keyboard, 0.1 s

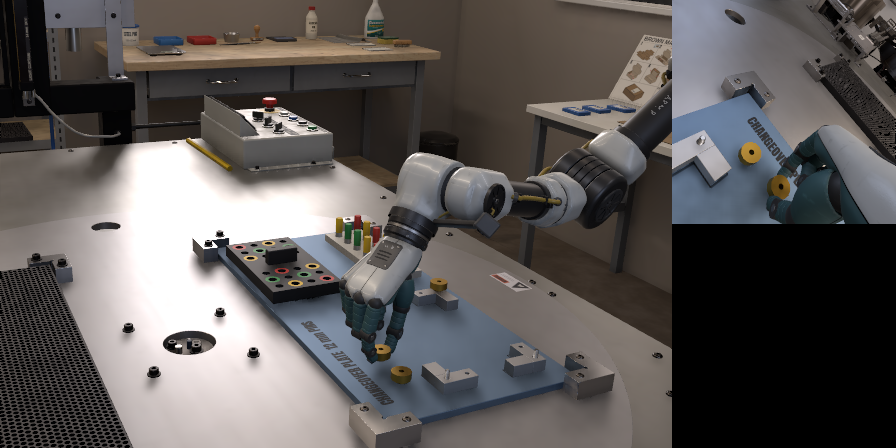R 75 502 959, 0 100 0, -67 0 -74, 9, tips 15 30 124, 16 64 125, 7 44 70, -10 40 62, -21 40 55. Base. Camera 533, 1 33 94, 100 -4 0

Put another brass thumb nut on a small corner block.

> d10 r9 q1 x9 middle 0 0 -2 ring 0 0 -2
